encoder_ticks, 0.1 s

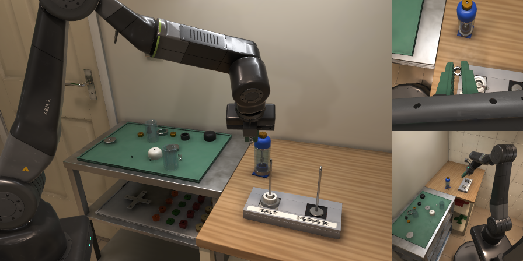R joints -3 35 74 35 61 -81, 625 87 210, 20 52 -83, 93 -37 0, 11. Torso joints 475. Base. Camera 364 -651 603, 14 89 -43, 98 -19 -7
2017,2445,2891,2450,2743,1132,11,475,0,0,2048

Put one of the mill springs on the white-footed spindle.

2084,2500,2821,2507,2818,1015,0,475,0,0,2048
